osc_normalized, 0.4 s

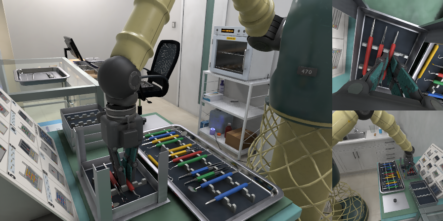R 861 -165 43, 0 1 -100, -98 21 0, 9. Camera 1109 223 375, -66 -67 -35, -72 69 3

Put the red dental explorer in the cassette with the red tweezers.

[0.001, 0.000, 0.024, 0.000, 0.000, 0.000, 0.56]
